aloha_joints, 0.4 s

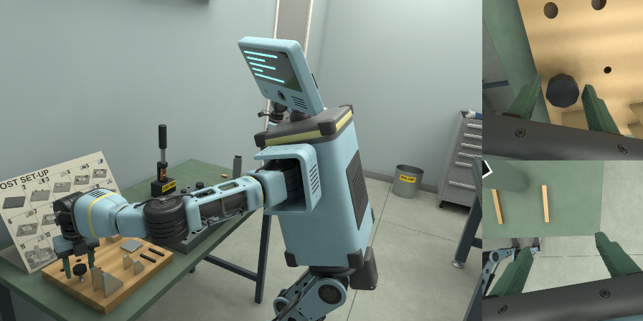R joints 106 94 -71 128 95 -94 26, 346 -436 208, 14 2 -99, 14 -99 0, 81. L joints 95 61 -82 63 86 -81 -23, 532 550 40, 0 0 -100, -42 -91 0, 52. Torso joints 454. Base. Camera -217 1086 719, 40 -85 -35, -89 -45 6
[1.658, 1.072, -1.433, 1.108, 1.500, -1.418, -0.396, 0.48, 1.854, 1.642, -1.247, 2.230, 1.666, -1.638, 0.451, 0.74, 0.454, 0.000, 0.000, 0.000]

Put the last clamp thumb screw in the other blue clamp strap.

[1.654, 1.069, -1.433, 1.103, 1.499, -1.413, -0.398, 0.11, 1.854, 1.642, -1.247, 2.230, 1.665, -1.638, 0.451, 0.74, 0.455, 0.000, 0.000, 0.000]
